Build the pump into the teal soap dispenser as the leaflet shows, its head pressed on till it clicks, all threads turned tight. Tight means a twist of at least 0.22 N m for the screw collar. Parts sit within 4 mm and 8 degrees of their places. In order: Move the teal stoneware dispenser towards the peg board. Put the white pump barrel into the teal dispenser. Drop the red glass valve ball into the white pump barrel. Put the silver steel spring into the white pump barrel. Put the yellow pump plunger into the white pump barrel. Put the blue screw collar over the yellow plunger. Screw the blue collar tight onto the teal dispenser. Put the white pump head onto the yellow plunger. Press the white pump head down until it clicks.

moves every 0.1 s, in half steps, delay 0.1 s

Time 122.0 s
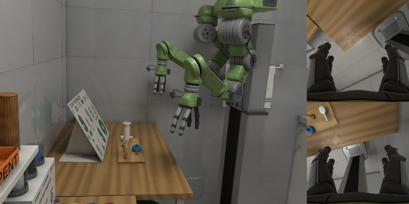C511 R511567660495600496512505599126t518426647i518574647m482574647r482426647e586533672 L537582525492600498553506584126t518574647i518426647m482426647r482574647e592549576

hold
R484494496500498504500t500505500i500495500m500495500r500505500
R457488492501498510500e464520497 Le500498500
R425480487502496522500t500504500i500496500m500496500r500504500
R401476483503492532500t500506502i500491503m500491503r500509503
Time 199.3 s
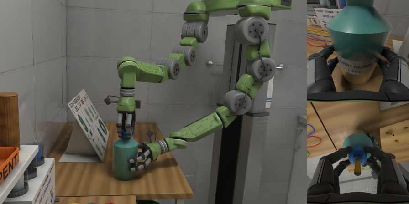C511 R478587517500600499521501598026t519479645i518521646m482522646r482478645e519527583 L479616517414521453452500588092t518554647i518447647m482447647r482554647e595557553

R502498501500612500500
R502498501500612500500
R502498501500614500500
R502498501498614499500
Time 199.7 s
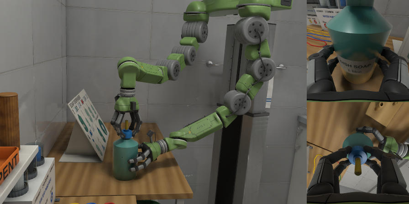C511 R478587517500600500586500552026t519479645i518521646m482522646r482478645e519528583 L479616517414521453452500588092t518554647i518447647m482447647r482554647e595557553

R502498501498614499500
R502498501500614500500
R502498501500614500500
R502498501500612500500
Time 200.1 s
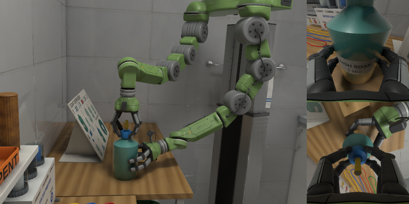C511 R478588517500600500596500473026t519479645i518521646m482522646r482478646e519529583 L479616517414521453452500588092t518554647i518446647m482447647r482554647e595557553

R501498503498612499500
R501498503498612499500
R501498503500614500500
R499498502500608500500
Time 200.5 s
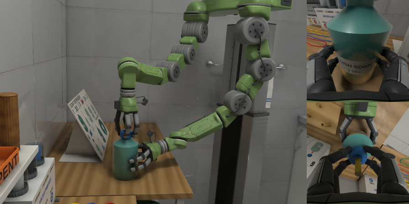C511 R478588517500600500547500412026t519479645i518521646m482522646r482478646e519530583 L479616517414521453452500588092t518554647i518447647m482447647r482554647e595557553

R499498502500568500500
R501498503500526500500
hold
hold
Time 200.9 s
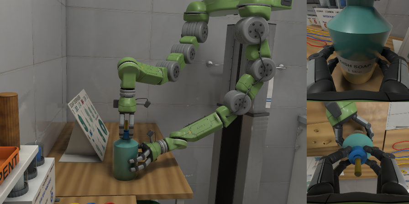C511 R478588517500600500508500400026t519479645i518520646m482522646r482478646e519530582 L479616517414521453452500588092t518554647i518447647m482447647r482554647e595557553

hold
hold
hold
R500496504
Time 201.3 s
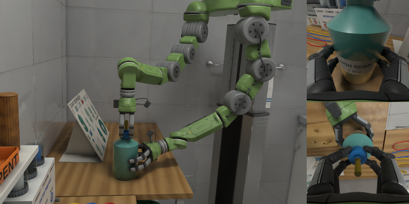C511 R478588517500600500508500400026t519479645i518521646m482522646r482478646e519530582 L479616517414521453452500588092t518554647i518447647m482447647r482554647e595557553

hold
hold
hold
R501496503498546499500
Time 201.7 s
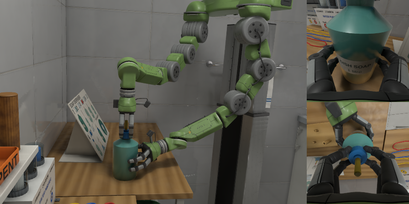C511 R478588517500600500508500400026t519479645i518521646m482522646r482478646e519530583 L479616517414521453452500588092t518554647i518447647m482447647r482554647e595557553

R501498503498584499500t500509497i500485495m500486495r500514495
R500498504500568500500t500503499i500495499m500495499r500505499
Rt500499500i500501500m500501500r500499500
Rt500499500i500501500m500501500r500499500
